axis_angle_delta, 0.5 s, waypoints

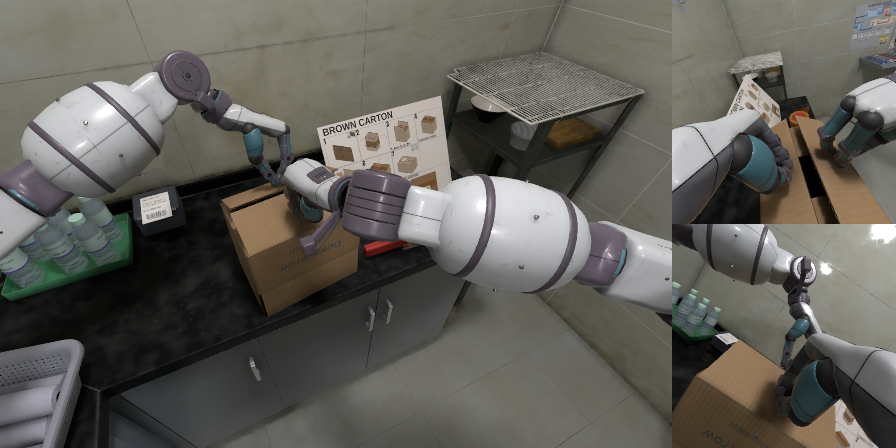R 623 125 262, 35 25 -90, 69 58 43, 0, tips 18 42 152, 30 59 153, 5 62 154. L 707 188 270, -29 -22 -93, -68 74 4, 0, tips 21 -49 153, 30 -64 154, 6 -63 154. Base. Head 6 46. Camera 157 7 704, 70 7 -72, 10 -100 0

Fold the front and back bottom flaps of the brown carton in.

right position: 1.8 1.1 -2.5; rotation: 0.19 -0.57 -0.80 0.2; gripper: 0.0; thumb: 0.2 0.3 0.1; index: 0.0 0.6 0.2; middle: 0.0 0.3 0.2
left position: -1.6 -1.2 -2.8; rotation: -0.37 0.82 -0.45 0.5; thumb: 0.4 -3.1 -1.4; index: -0.1 2.0 -1.0; middle: 0.1 0.9 -0.6
base: 0.0 0.0 0.0
